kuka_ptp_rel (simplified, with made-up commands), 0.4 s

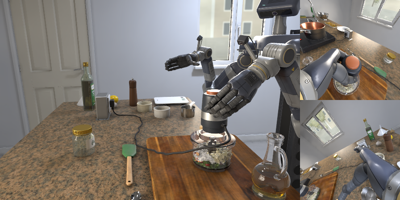R joints 32 50 -38 119 43 -74 88, 519 -52 274, 29 89 -34, 95 -31 0, 96, tips 15 -36 106, 21 130 107, 4 130 108, -12 131 105, -30 124 85. L joints 66 61 -27 89 43 -85 55, 542 515 220, 60 -37 -71, -53 -85 0, 67, tips 15 -8 125, 20 -93 128, 3 -88 125, -12 -90 122, -28 -92 108. Torso joints 569. Camera 777 1154 403, -7 -97 -25, -100 8 -2

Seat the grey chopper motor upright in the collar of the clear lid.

L: GRIP(52.6)
